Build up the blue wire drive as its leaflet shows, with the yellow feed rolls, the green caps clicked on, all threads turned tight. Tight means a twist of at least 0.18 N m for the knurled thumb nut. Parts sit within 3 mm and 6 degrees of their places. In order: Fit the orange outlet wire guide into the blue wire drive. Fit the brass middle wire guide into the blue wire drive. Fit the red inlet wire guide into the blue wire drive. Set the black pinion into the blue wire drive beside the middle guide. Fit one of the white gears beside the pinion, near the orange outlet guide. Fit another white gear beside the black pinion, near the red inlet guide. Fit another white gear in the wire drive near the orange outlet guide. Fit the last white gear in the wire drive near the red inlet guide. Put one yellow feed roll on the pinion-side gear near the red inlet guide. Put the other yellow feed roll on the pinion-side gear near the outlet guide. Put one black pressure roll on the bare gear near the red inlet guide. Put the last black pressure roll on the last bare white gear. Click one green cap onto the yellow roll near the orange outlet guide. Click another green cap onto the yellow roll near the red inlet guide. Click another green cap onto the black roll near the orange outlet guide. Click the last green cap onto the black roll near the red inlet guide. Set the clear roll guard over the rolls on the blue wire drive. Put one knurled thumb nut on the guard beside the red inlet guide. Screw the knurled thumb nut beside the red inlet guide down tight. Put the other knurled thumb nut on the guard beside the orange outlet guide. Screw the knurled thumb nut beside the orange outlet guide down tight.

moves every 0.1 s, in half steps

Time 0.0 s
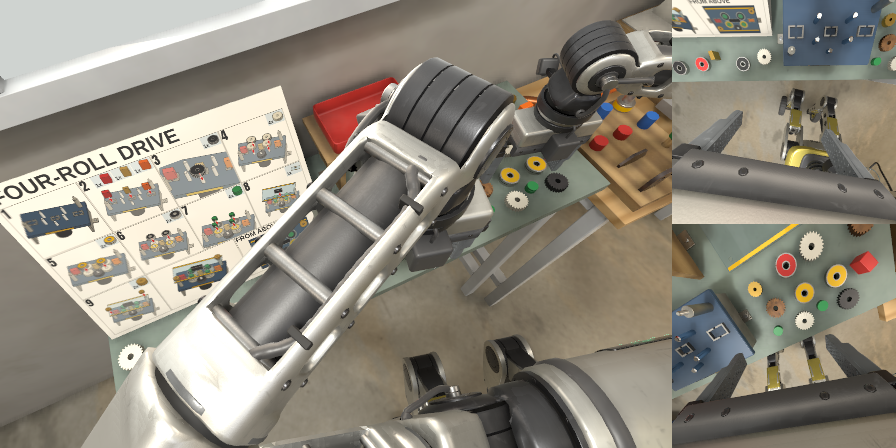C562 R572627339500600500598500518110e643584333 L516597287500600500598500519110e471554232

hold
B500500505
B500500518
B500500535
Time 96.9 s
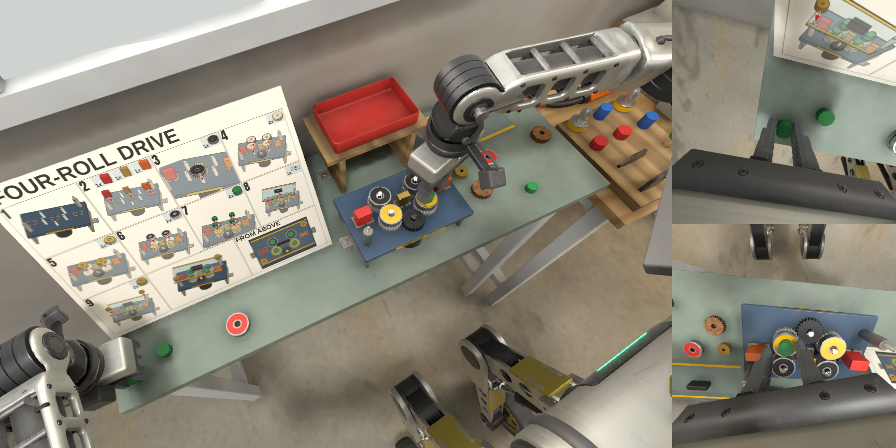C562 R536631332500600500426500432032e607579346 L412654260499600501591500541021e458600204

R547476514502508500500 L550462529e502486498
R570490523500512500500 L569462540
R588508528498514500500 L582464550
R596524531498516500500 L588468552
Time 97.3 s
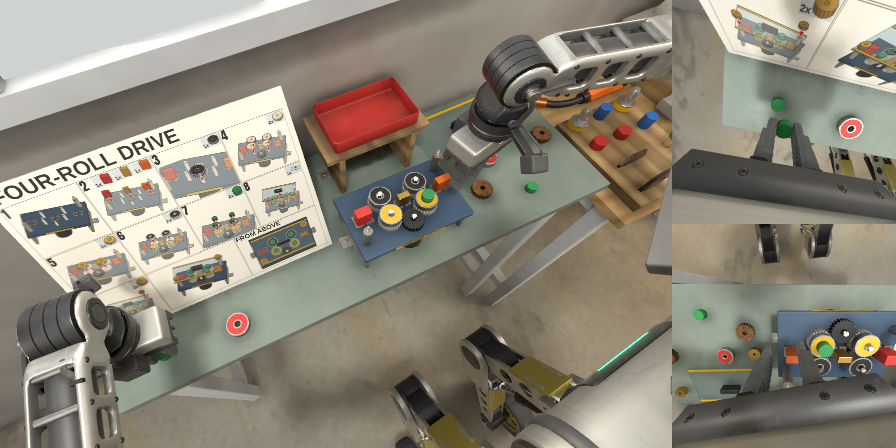C562 R553630338499600500420499440032e621578348 L429645270499600501591501541021e458597204

R598536531500516500503 L589472554
R596544529500516498500 L589472554
R596548529500514498500e595526489 L590472552e493482535
R594548529500514498500e594526483 L590472552
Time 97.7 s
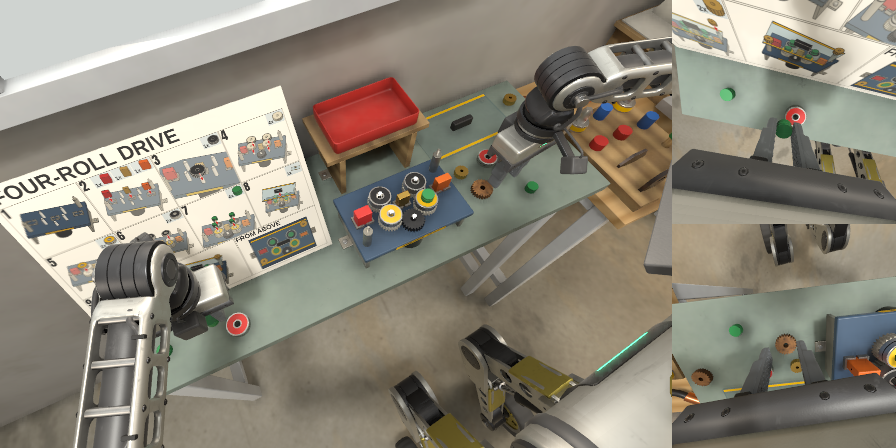C562 R571638343500600500414500448035e643584348 L446640281499600500591501541021e457595210

R590544528500514500500e586532478 L592472553
R580544525500514500500e577532475 L589474554
R561536518500510500500e556522477 L589472554
R537522509 L590472552
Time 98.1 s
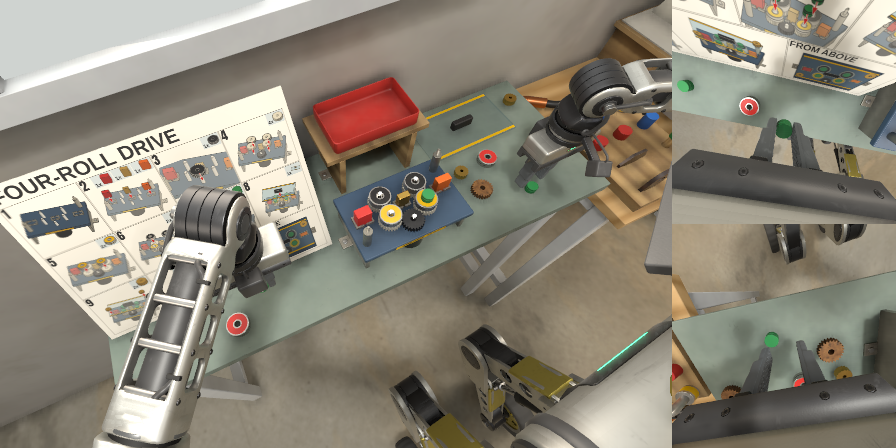C562 R588647349499600500410499457035e660591343 L466634292499600500591501541021e457591222

R518512506500502498500 L590472552
R508506505 L589474554
R502502502500502500500 L587472554
L590472552e525470575
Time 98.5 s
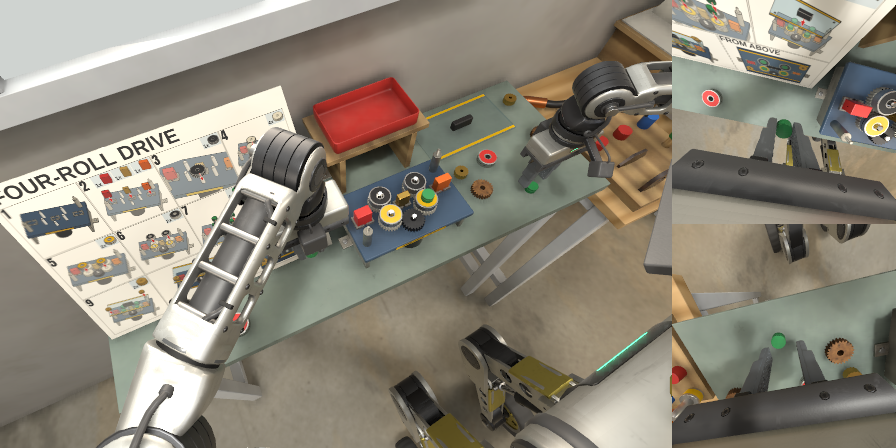C562 R591649350500600500409500458035e663592342 L488627306499600500591501541021e460586238

R500500500 L590474552e533468577
L589480554e537476578
L587492554e541484576
L586510552e544492572
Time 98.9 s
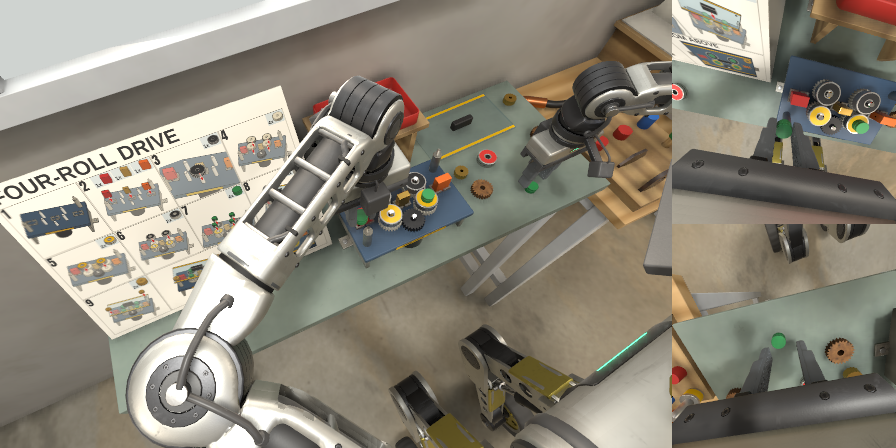C562 R591649350500600500409500458035e663592342 L508624317499600500591501541021e468580255

L574524545
L557534533
L536534521
L517524512
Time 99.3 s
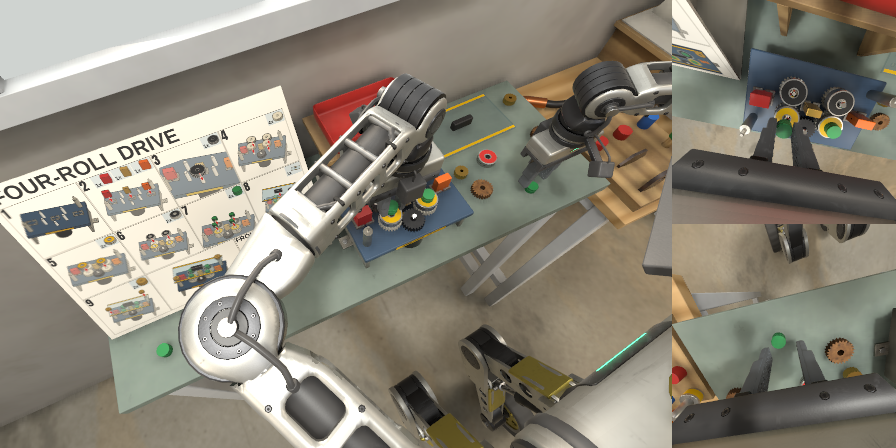C562 R591649350500600500409500458035e663592342 L519630324500600500591500541021e475582266

L506512505
L500506500
hold
L500502500
hold
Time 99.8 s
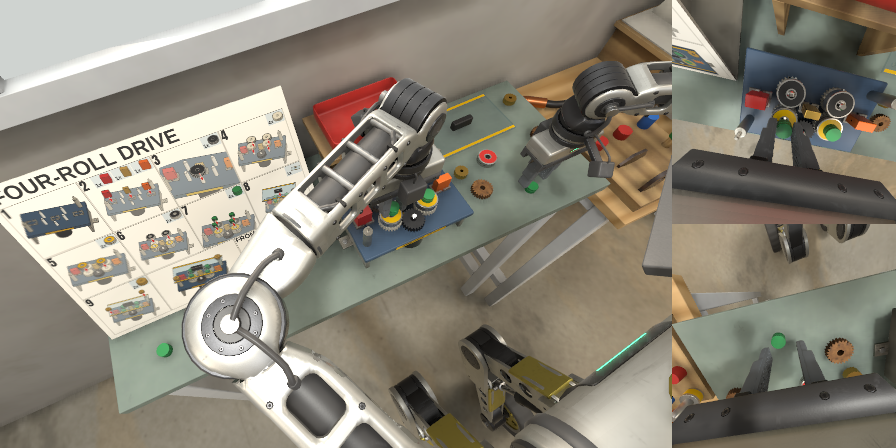C562 R591649350500600500409500458035e663592342 L519632324500600500591500541021e475583267

hold
hold
R504506498 L500502500
R508514497 L500504502
R510516497 L500510502
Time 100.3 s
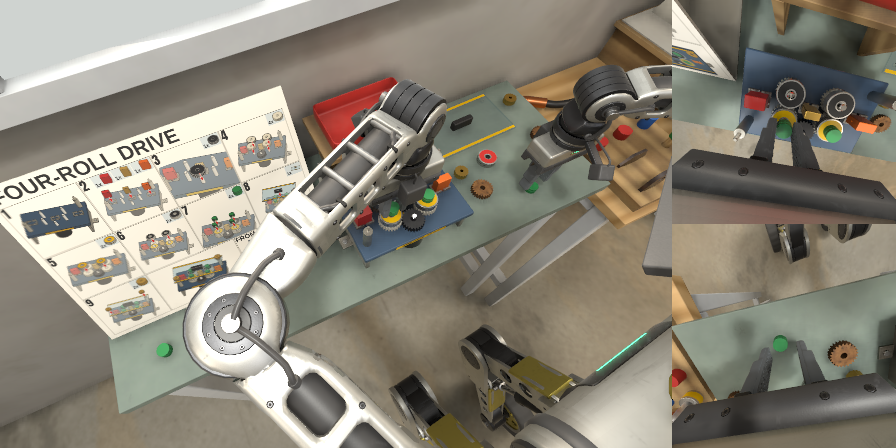C562 R592651349500600500409500458035e663592342 L519632324500600500591500541021e475583267

R510516497 L500514500
R506522499 L500516500
R502526500 L500518500
R500520500 L500514500
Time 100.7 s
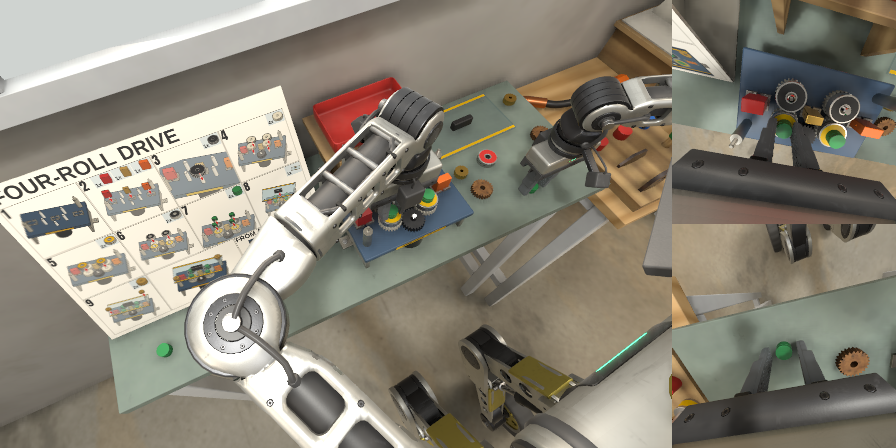C562 R593656349500600500409500458035e665594341 L519635324500600501591500541021e475585267

R500510500500500500465 L500512498
R500504500 L500508498
L500504498
L500498498
L500494498
hold
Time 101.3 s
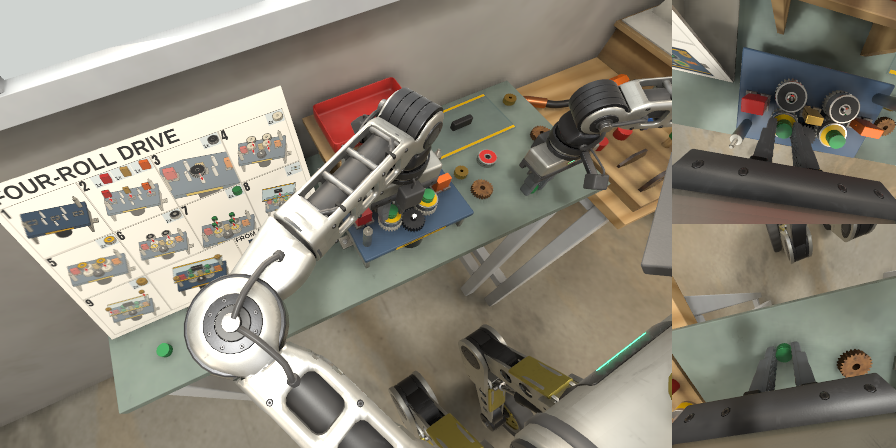C562 R593656349500600500409500458021e665595341 L519635324500600501591500541021e475585267

hold
L500494498500500500511
hold
L500496500
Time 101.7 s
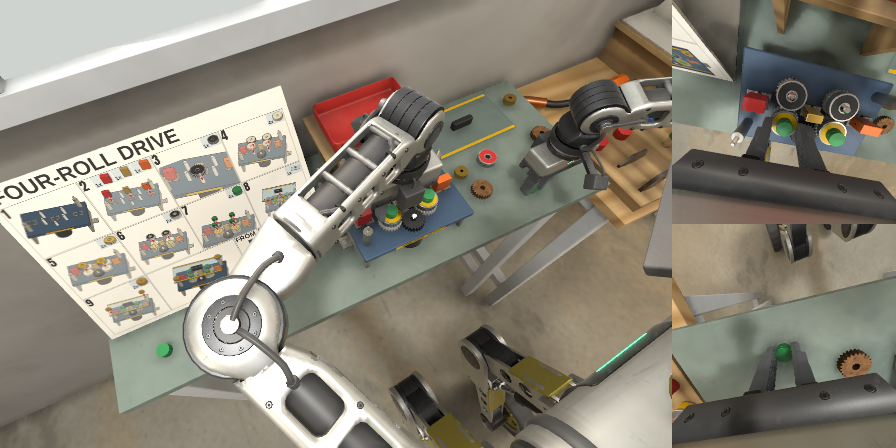C562 R593656349500600500409500458021e665595341 L519634324500600501591500541032e475585267

hold
R498496500 L500496500
R492488499 L498486498
R476474498 L487474493
R456460496 L471464485
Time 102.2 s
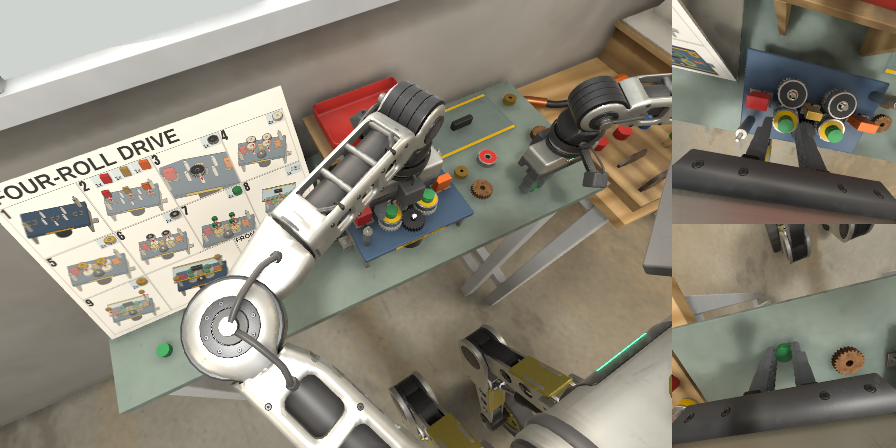C562 R592655349500600500409500458021e662594342 L518632324500600501591500541032e474583266

R434452492e437466526 L452464474e477482462
R415448490 L431472464e465490445
R405446489 L414486454e458502432
R403446487 L406502449e459510426
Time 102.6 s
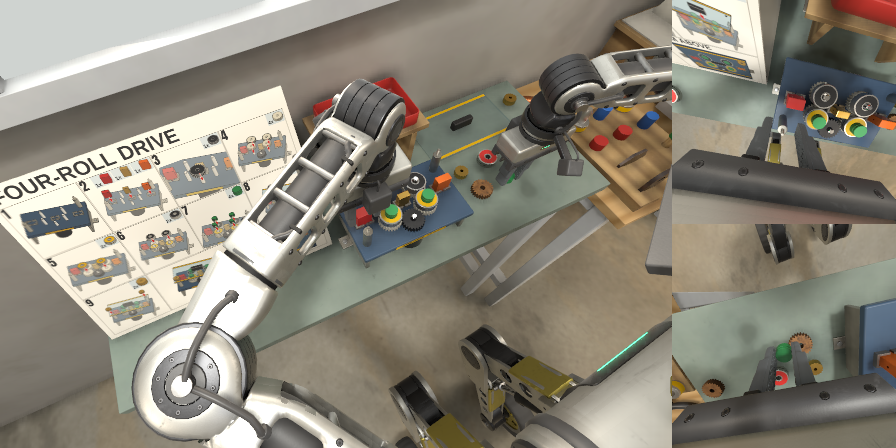C562 R576644347500600500409500458021e645586348 L506625317500600501591500541032e467582254

R405448487 L406516449
R405452489 L406524449
R401460489 L404528449
R397472488 L406528449
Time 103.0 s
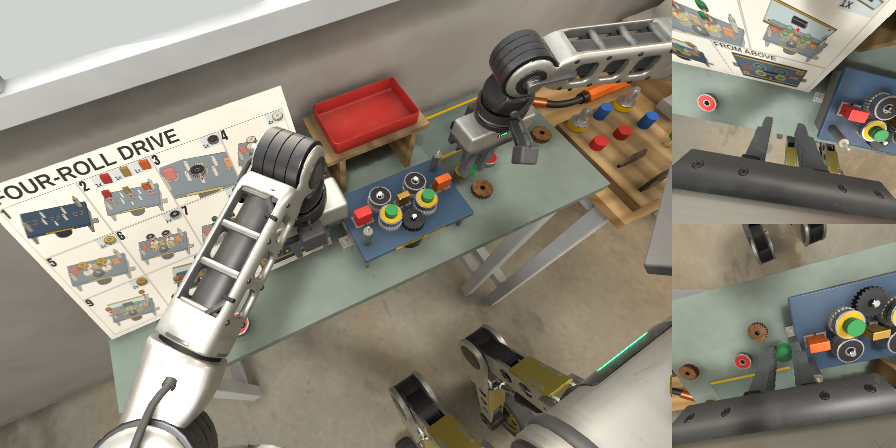C562 R552632344500600500409500458021e624580349 L483630305500600501591500541032e460587237

R401484487 L406528449498500500503
R413498490 L406530449
R434506492 L406530451e494516437
R462508497 L406530451e497512444
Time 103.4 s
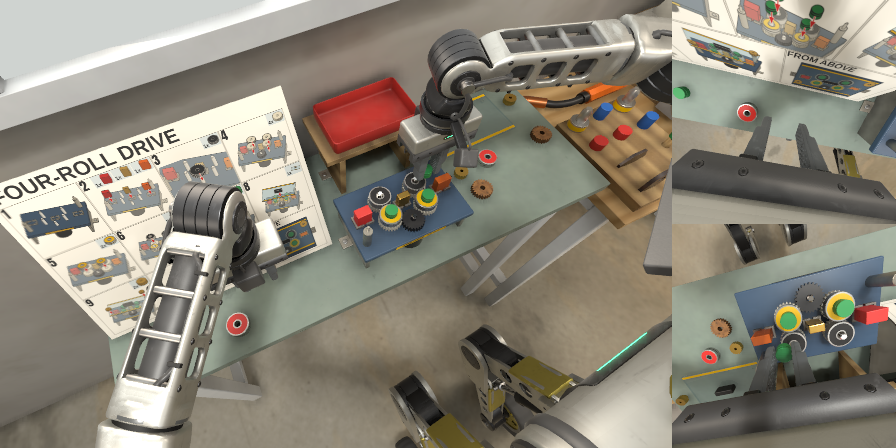C562 R533630341500600500409500458021e605579345 L462637294501600500591499541035e457592222

R484506501 L408526449
R494504501 L408528449
L406530451
L406530451
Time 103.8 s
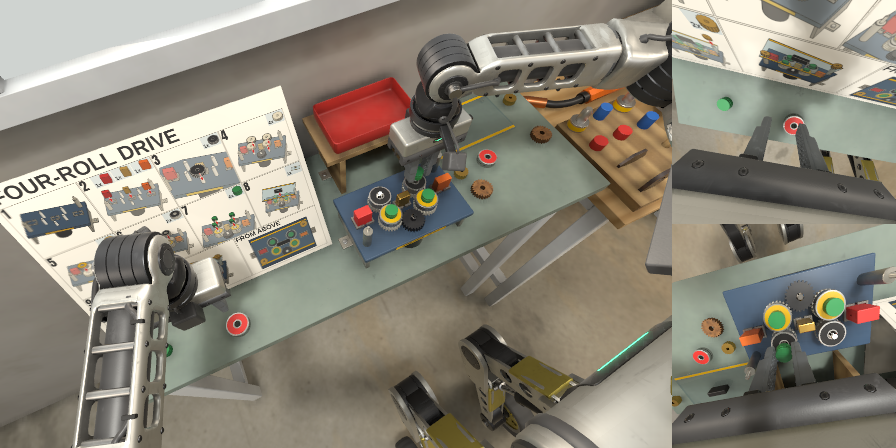C562 R531631341500600500409500458021e603579345 L442643283500600500591499541035e457595212

R500500500 L412528452
L420526456
L437520466
L460514480
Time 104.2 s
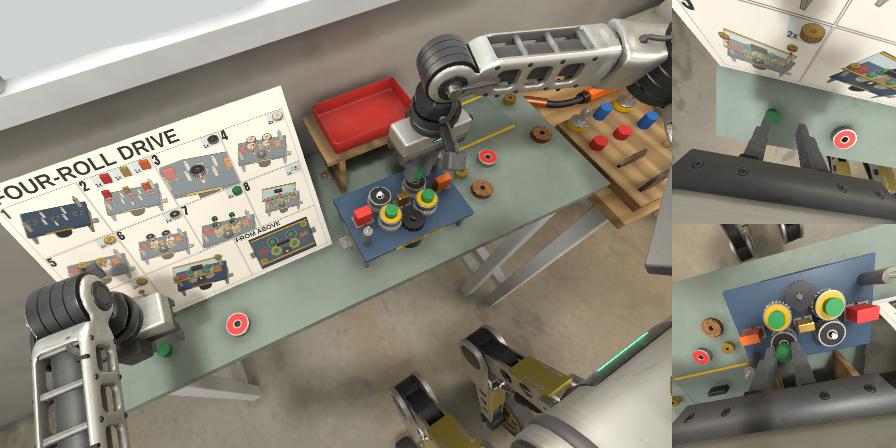C562 R531631341500600500409500458021e603579345 L424648273501600500591499541035e457598209

L479508490
L490502495
L496500498
hold
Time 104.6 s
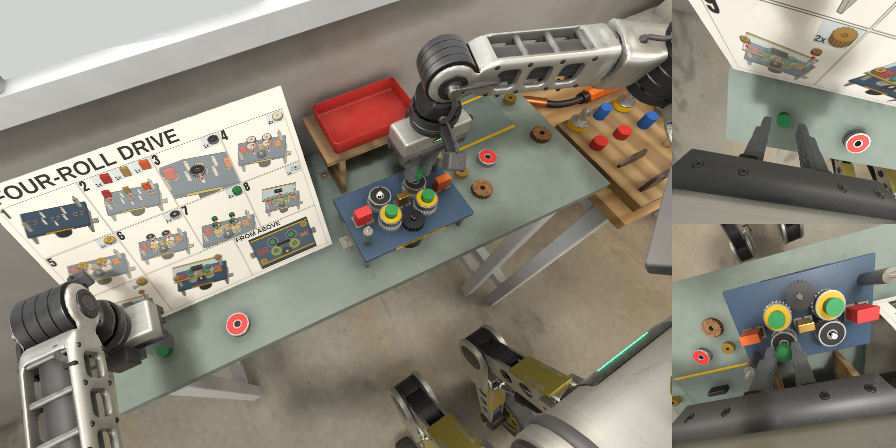C562 R531631341500600500409500458021e603579345 L421649272500600500591500541035e457598209

hold
hold
R500502498 L500514500
R500504496 L500528500
R500504498 L500532500
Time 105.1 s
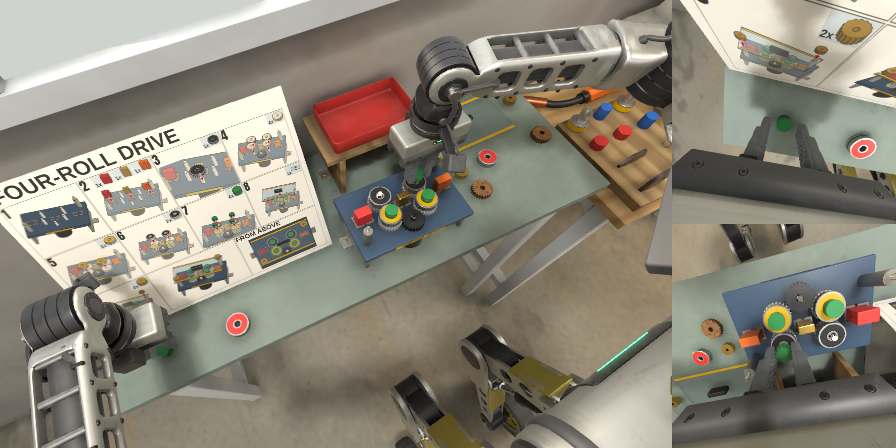C562 R531632341500600500409500458021e603580345 L421652272500600500591500541035e457599209

R500506500 L500528500
R500510500 L500520500e502498500
R500514500 L500510500500500500465
R500516500 L500502500
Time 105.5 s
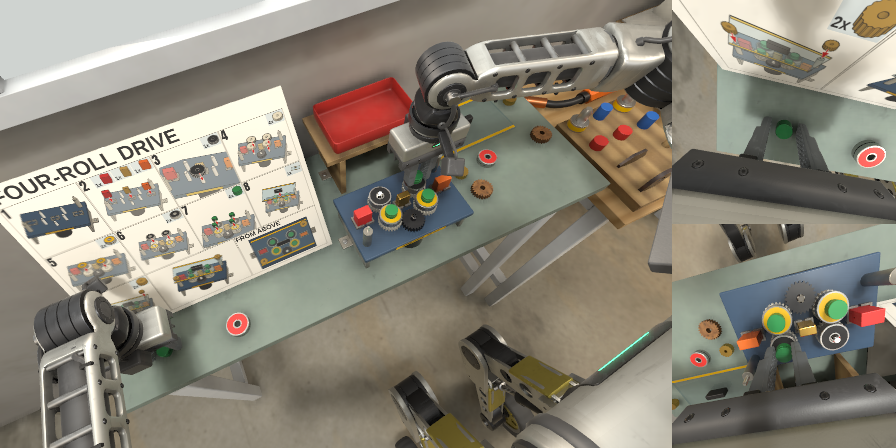C562 R531634341500600500409500458021e603580345 L421657272500600500591500541022e457599209

R500518500
R500514500
R500514498 L500502500
R500510498
R500506498
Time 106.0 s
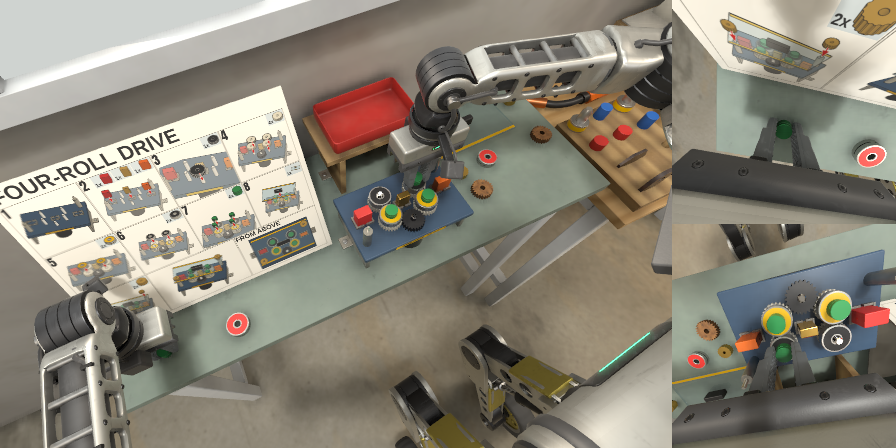C562 R531635341499600501409500458021e603581346 L421657271500600500591500541021e457599209

R500500498
R500496498
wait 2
R500494498500500500511
hold
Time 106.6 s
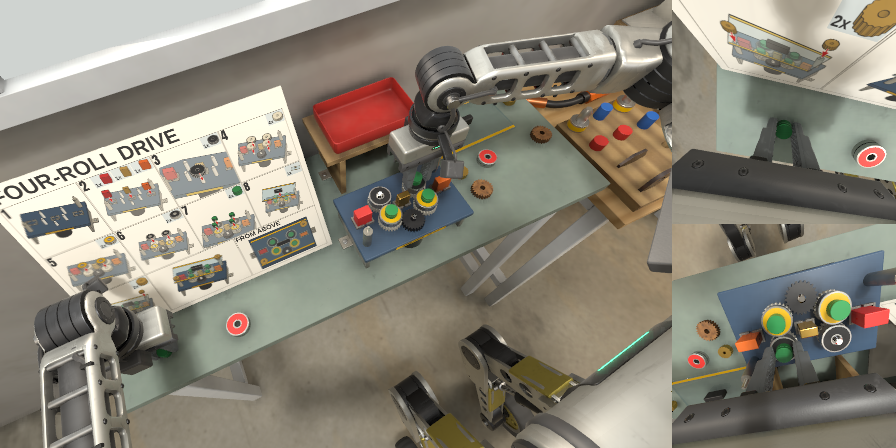C562 R531635341500600500409500458032e603581345 L421657272500600500591500541021e457599209

R500498500
hold
R500496502 L502498502
R500486502 L506490505
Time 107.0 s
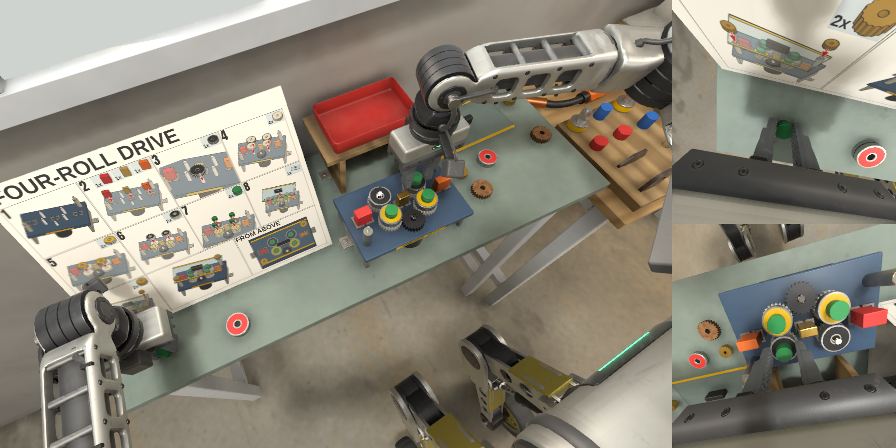C562 R531634341500600500409500458032e603581345 L421657272500600500591500541021e457599209

R503474506500492500500 L519478512
R512462517500482500500 L538470524
R523458534500470500500 L557466537
R533464551500456500500 L574464551
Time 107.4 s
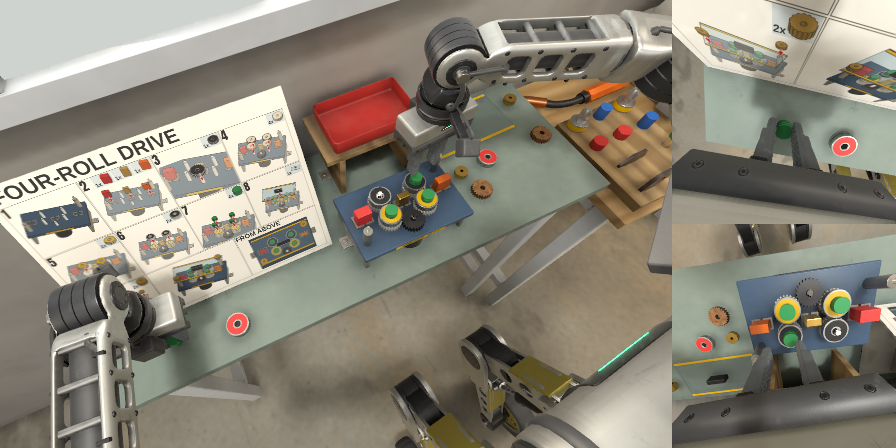C562 R533628344500600500413500450032e606578346 L427652275500600500591500541021e457598210

R541478562500444498500 L583466556
R546492568500438498500 L587468558e499480534
R548508573500434500497 L589470558
R549522575500434500500 L589470560
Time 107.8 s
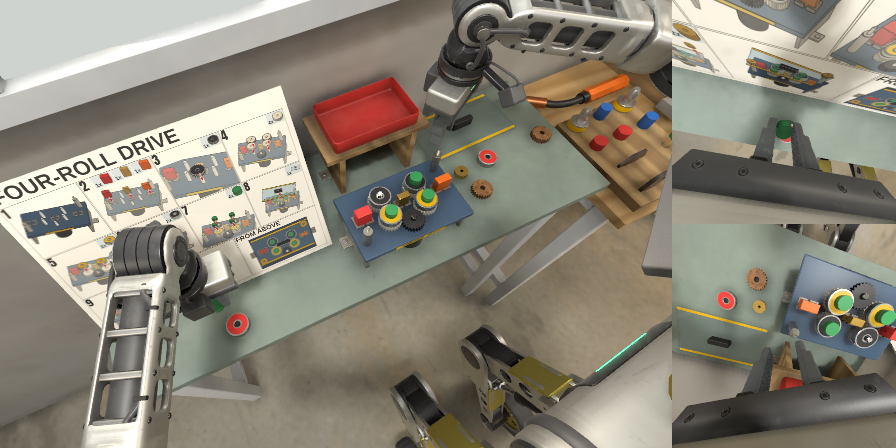C562 R543624360500600500447500415029e613581348 L448644289499600500591500541021e457594218

R550536573500434500500 L591472559
R550548573500432500500 L589474558
R548554573500432500500 L589476560
R548556573502434500500e530526507 L591478561
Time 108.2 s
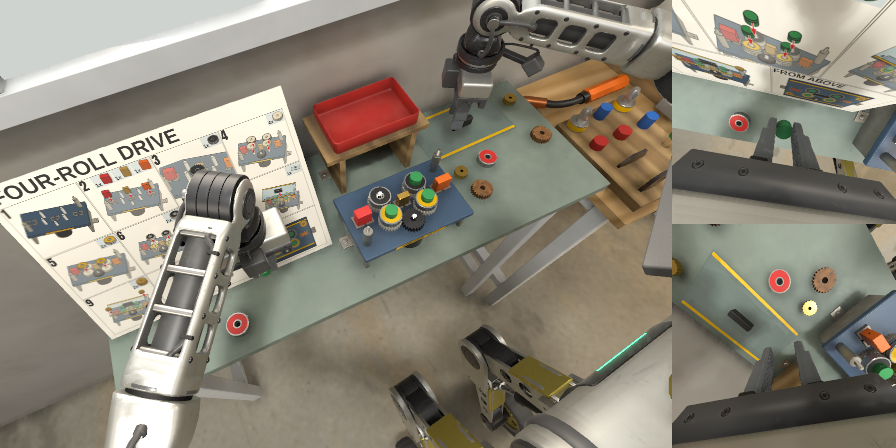C562 R553632374500600499489499401029e621587351 L465638301500600500591500541021e458591231

R546554568502436500500 L591478559
R542548562500442500500 L589476558e525476577
R534538549500454500500 L589478560e531476577
R521524532502470500500 L591480561502500500500e537480578
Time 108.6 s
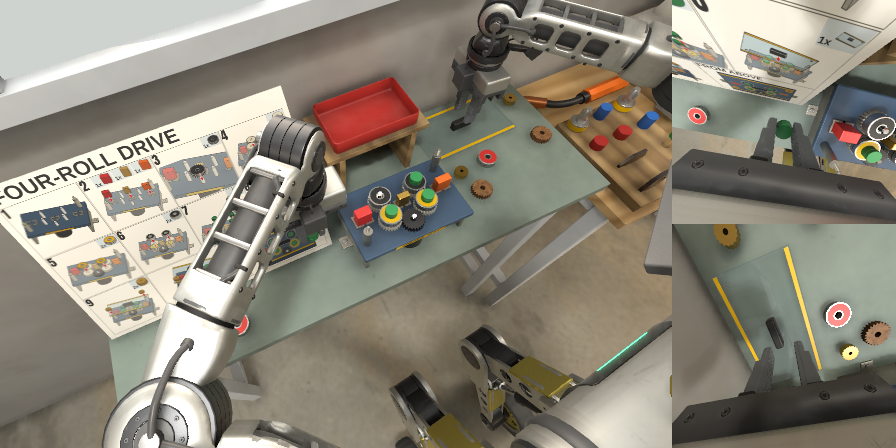C562 R563644389500600499537499407029e624593352 L488633316500600500591500541021e463587248

R510512517502484500500 L591484559e543484578
R503506506 L589488558e549488579
R500502502500498500500 L583494556e550492571
R500500500 L570502547e547492559
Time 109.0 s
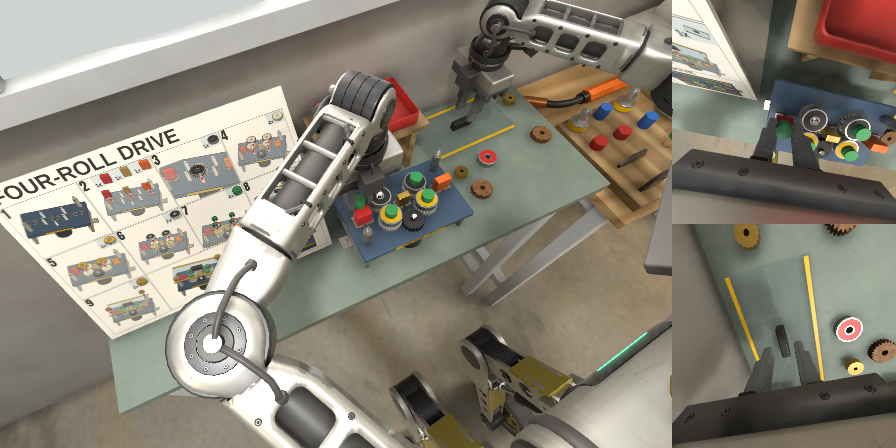C562 R564646392500600500543500410029e625594352 L507630328500600500591500541021e473584265

L549506535
L528508519
L511506509
L504502502
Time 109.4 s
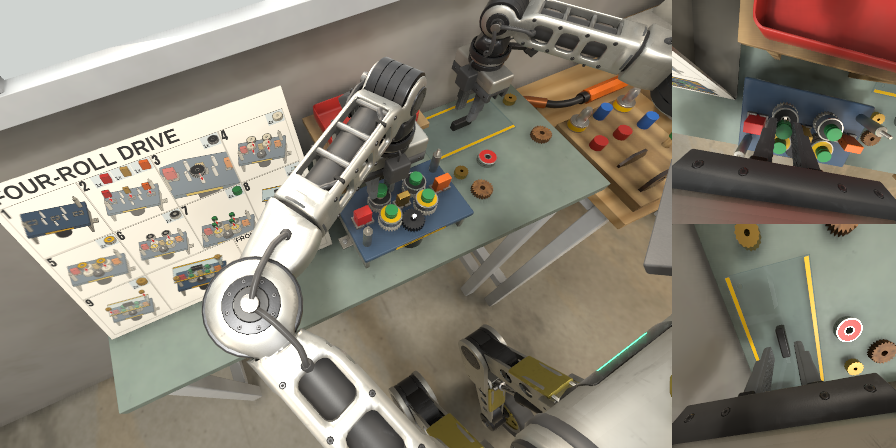C562 R564646391500600500544500410029e625594352 L514632333500600500591500541021e479584271

hold
L500502500
hold
L500500500
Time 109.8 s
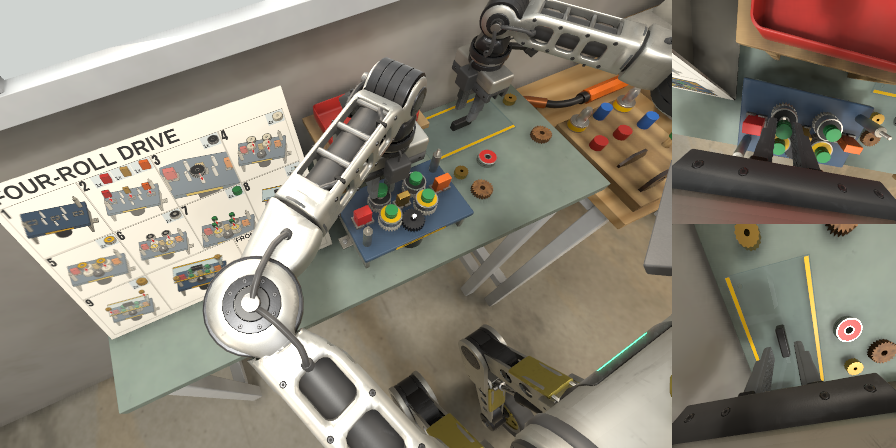C562 R564646391500600500544500410029e625593352 L515632333500600500591500541021e479584271

hold
hold
R500514502 L500502502
R500526502 L500502504
R500530502 L500504504
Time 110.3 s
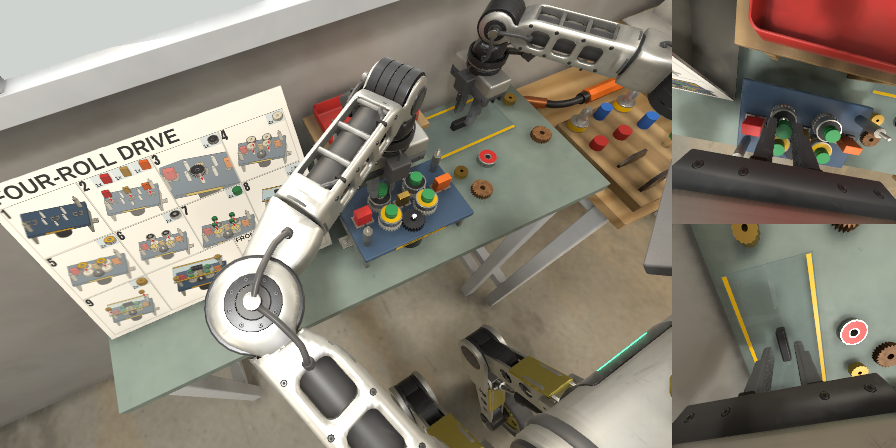C562 R564650392500600500544500410029e625595352 L515632334500600500591500541021e479584271

R500526500
R502522500 L500508500
R502520500 L500514500
R500516500 L498518500
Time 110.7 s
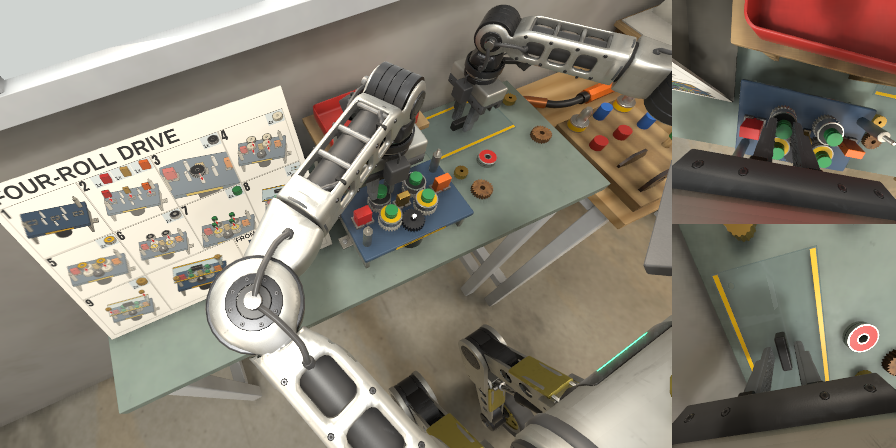C562 R565654392500600500544500410029e625597352 L515634334500600500591500541021e479585272

R500510500500500500471 L500518500
L500514500
L500512500
L500508500
L500504500
L500498500
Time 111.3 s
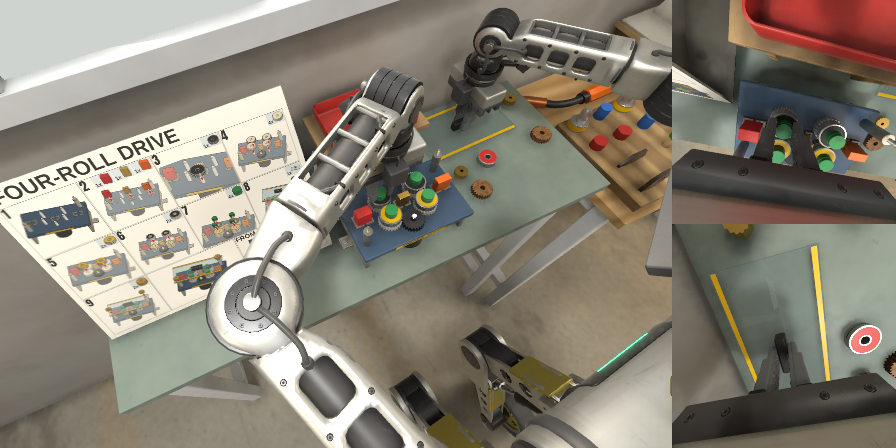C562 R565655392500600500544500410014e625598352 L514635334500600501591500541021e478586271

L500494500
hold
hold
L500494500500500500511
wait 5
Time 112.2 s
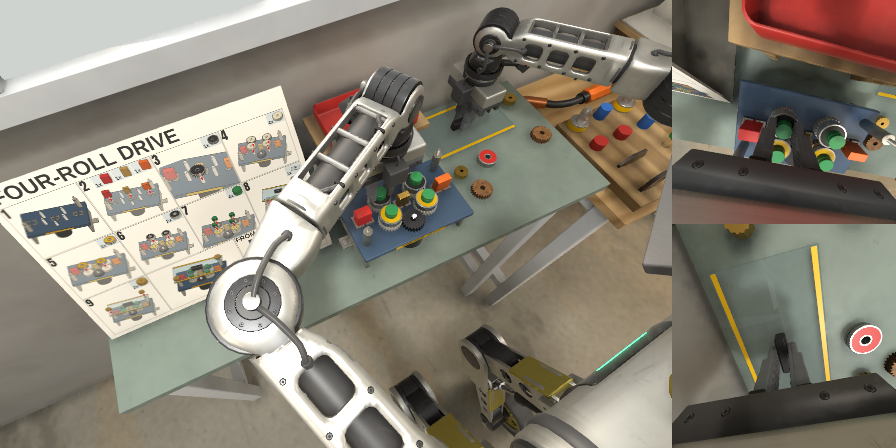C562 R565655392500600500544500410014e625598352 L514635334500600500591500541022e478586271

hold
hold
R500496500 L500498498
R500486500 L498490498
R501466494 L489478491
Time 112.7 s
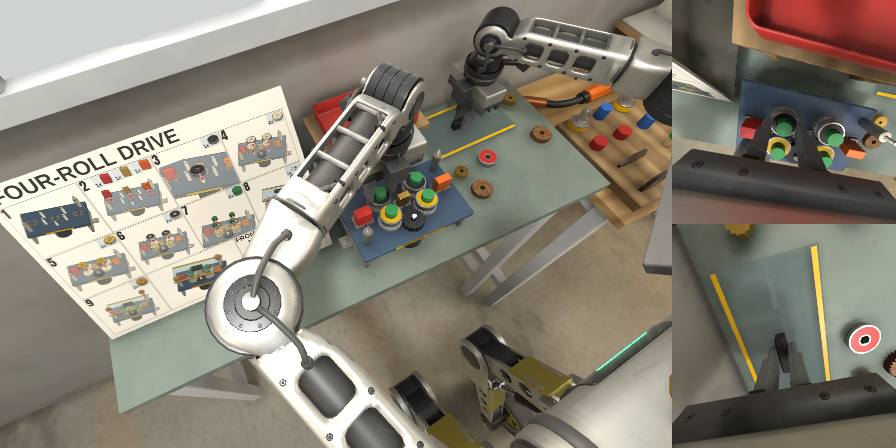C562 R565654392500600500544500410014e625597352 L514633334500600501591500541032e478585271

R499444488 L474470480
R500424480 L455468466500500500503
R501408472 L434468452
R499402466 L423472443e454492432
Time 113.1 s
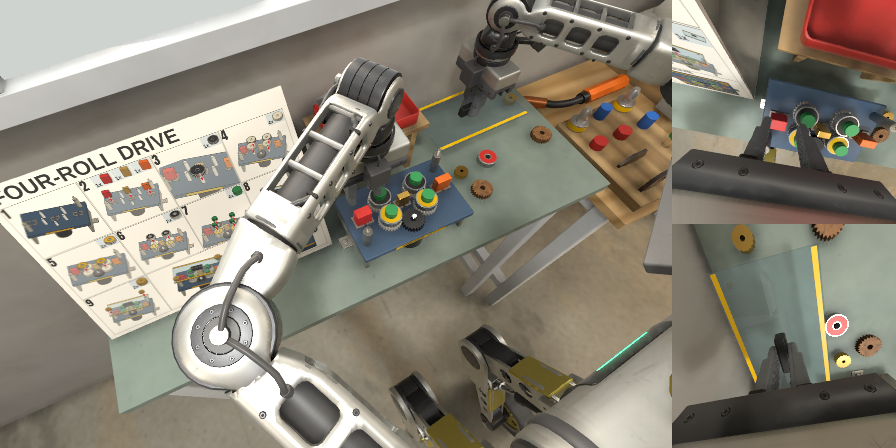C562 R565639388500600500544500410014e627590351 L505627327500600501591500541035e472583263

R497402464 L419478438e457492426
R494410455 L417482438498500500504
R491422443 L415484438
R484440428 L414488436
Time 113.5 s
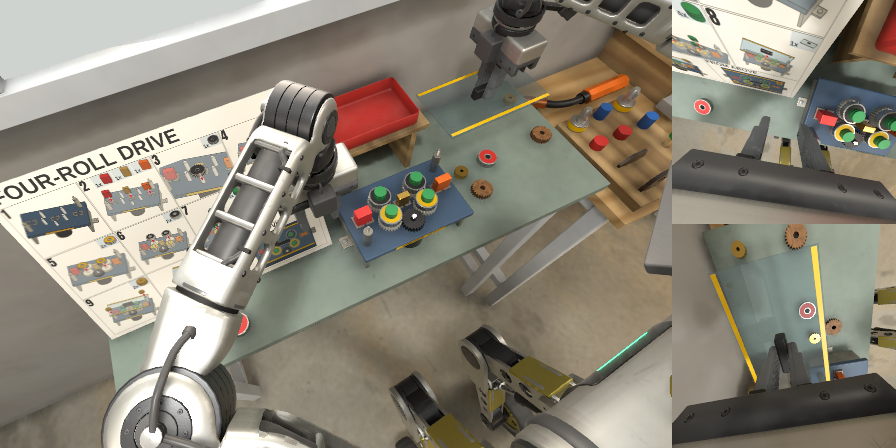C562 R564621379500600500544500410014e628582350 L489623315500600501591500541039e463583246

R480462416 L414494436
R472482409e497480494 L419498440500500500504
R464498406 L427500447
R456508406498502500500 L444500459e492504453
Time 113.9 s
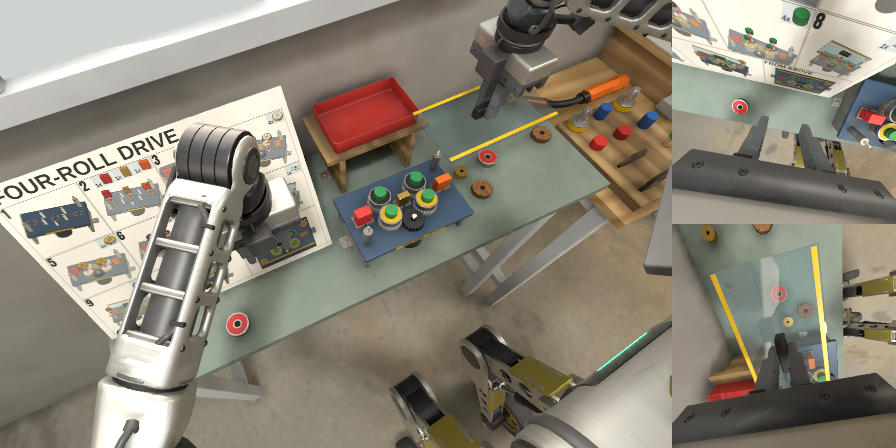C562 R558614358500600501544501410014e627577348 L469621300500600501591499541043e459586231

R448512409 L464502473
R441514416 L481500486
R433516424 L491500493
R423518439500502500500 L496500498
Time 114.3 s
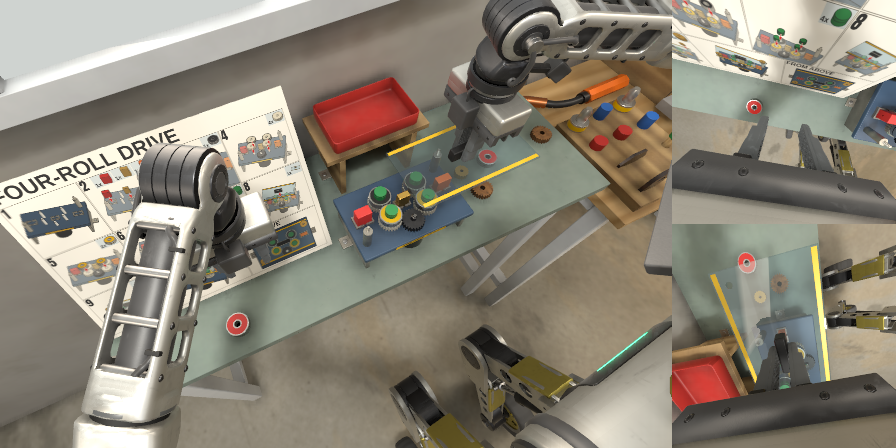C562 R545617340500600500543500410014e615576347 L464621296500600501591500541043e458586227

R416518454 L498500500
R420518473
R433520490
R454518500
